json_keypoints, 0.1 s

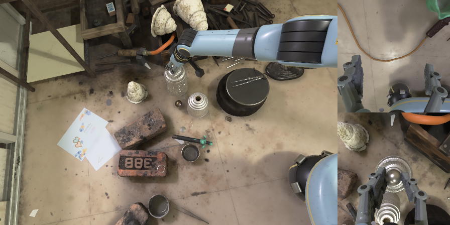R 520 -713 190, 24 -29 -93, -77 -64 0, 30. L 555 241 345, -3 0 -100, 0 -100 0, 104. Camera 548 -239 931, 4 -35 -94, -98 18 -11
{"right": {"points": [491.3, -678.6, 301.0, 538.6, -697.3, 189.5, 500.4, -728.8, 189.6]}, "left": {"points": [558.9, 240.5, 465.0, 554.9, 178.8, 344.9, 554.9, 302.8, 345.2]}}

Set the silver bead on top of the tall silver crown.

{"right": {"points": [491.7, -678.4, 299.4, 536.2, -699.4, 187.9, 503.4, -726.5, 188.1]}, "left": {"points": [559.0, 240.6, 464.8, 554.9, 178.9, 344.7, 554.9, 302.9, 345.0]}}
